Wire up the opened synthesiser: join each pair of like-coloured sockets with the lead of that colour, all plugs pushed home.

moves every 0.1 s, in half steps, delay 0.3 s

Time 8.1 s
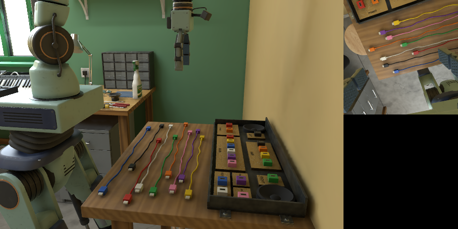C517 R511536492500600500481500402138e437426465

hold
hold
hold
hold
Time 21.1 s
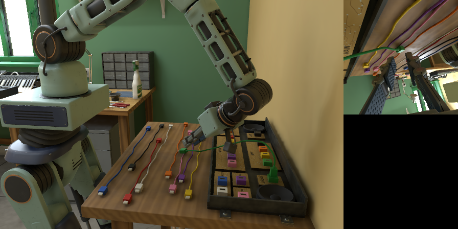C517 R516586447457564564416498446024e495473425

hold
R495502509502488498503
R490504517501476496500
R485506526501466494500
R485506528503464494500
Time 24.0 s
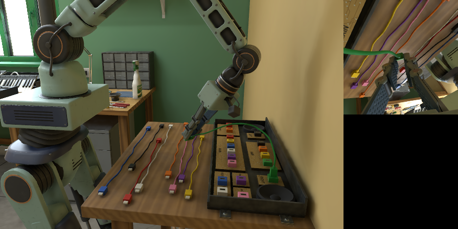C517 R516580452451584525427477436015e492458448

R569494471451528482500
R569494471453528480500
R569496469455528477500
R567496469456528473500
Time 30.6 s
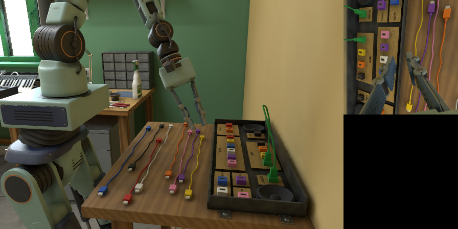C517 R518569447538588472407534483024e449433489

R487496508517502504500
R489494507516502502500
R487496508516502502500
R487494508516500502500
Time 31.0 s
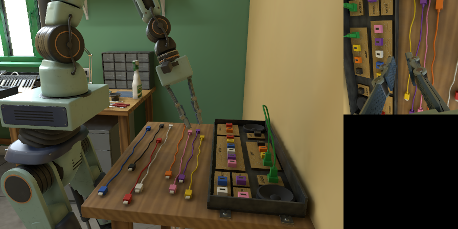C517 R515569449535592483406533488024e448428473

R487496506517500504500
R489494505518502502500
R487496508521502503500e485498464
R483494510521502505500e486498470
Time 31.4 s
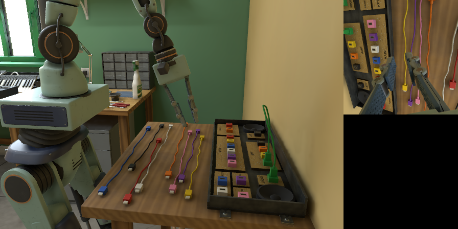C517 R513568450533594494406532493024e445426461

R484494514523502505500e489500473
R483494510525502505500e493500477
R483494510525500505500
R485494510525502505500
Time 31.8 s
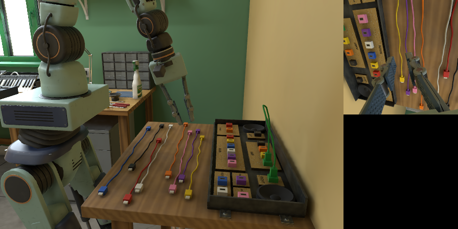C517 R509567452530595506405530499024e442426452

R483496510525502505500
R477496513529502506500
R457490524552504516500
R443482531571504521500
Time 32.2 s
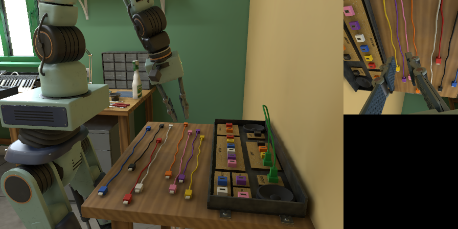C517 R506566455527593523404526506024e441426448

R445480527573504521500
R452484522559504519500
R471492514534502512500
hold
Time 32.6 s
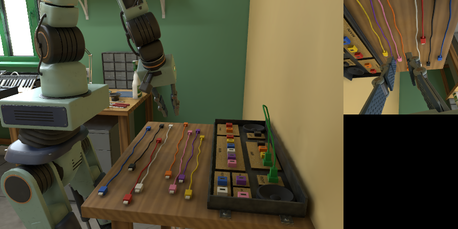C517 R497563460520581555402513516024e445428438

hold
hold
hold
B499504500
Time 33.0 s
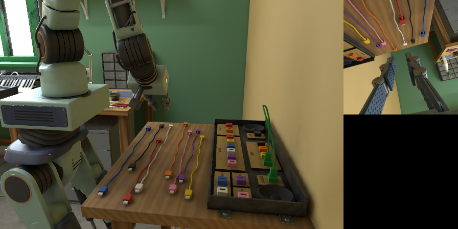C517 R491561463515564575402500520024e451434426

B497510500
B494516500
B492522500
B491527500
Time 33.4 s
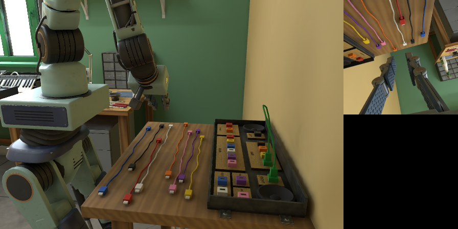C517 R491561463515564575402500520024e451434426

B490530500
B489533500
B489535500
B488536500
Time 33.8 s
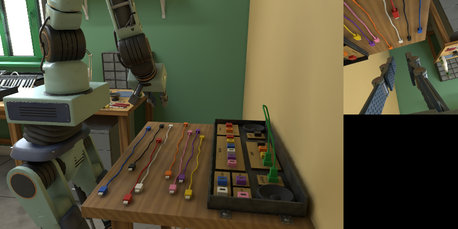C517 R489561474515564575402500520024e450434435

B489534500
B490530500
B491527500
B492522500
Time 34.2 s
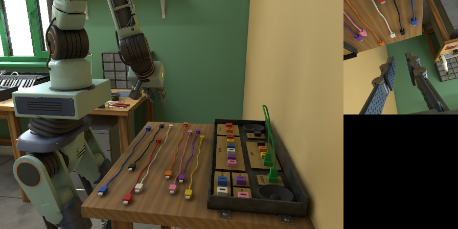C517 R487561490515564575402500520024e448434451

R500500500 B494517500
B497511500
hold
hold
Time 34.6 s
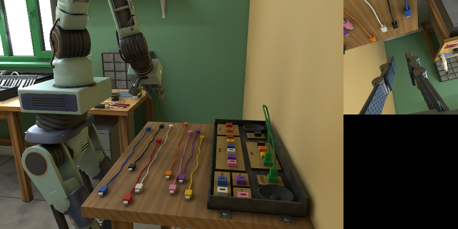C517 R485561502515565575402500520024e446434464

hold
hold
hold
hold
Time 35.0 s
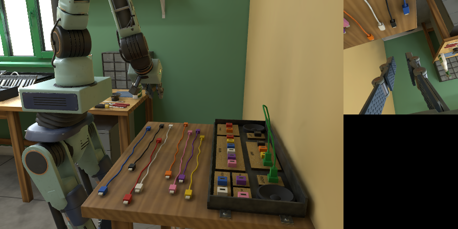C517 R485561503515564575402500520024e445434467

R503532506
R506564513
R508582515
R508584515
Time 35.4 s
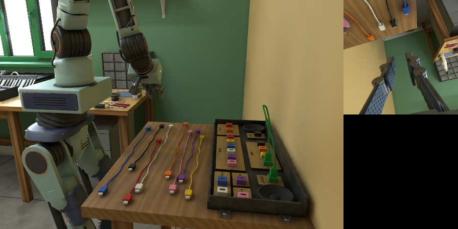C517 R485562503515565575402500520024e445434466

R506578515
R506566513498502500500
R503536506
hold
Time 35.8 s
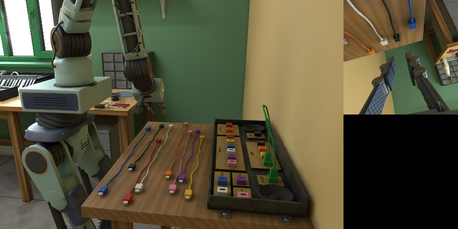C517 R486579507514564575402499519024e457446455

hold
hold
hold
hold
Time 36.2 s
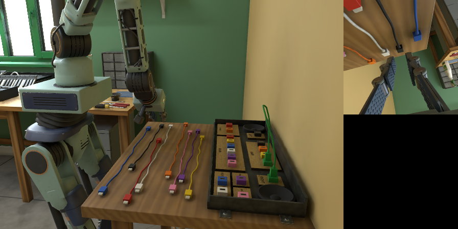C517 R487586508514565575402499520024e463454449

R504516516500498500500
R508530529500496500500
R508532531
R505526528
R503522522500500498500
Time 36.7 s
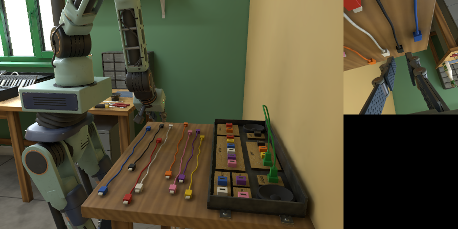C517 R487587509514565575402499519024e464455449

R504520518
R501510510500500500500
R501502504500500500476
R500500500
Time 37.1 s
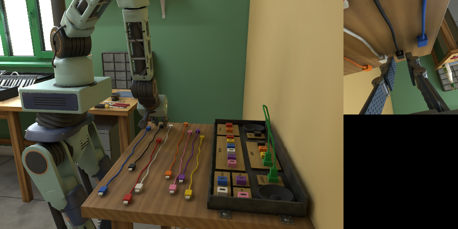C517 R488593516513565575402499518024e469462446

hold
hold
hold
hold
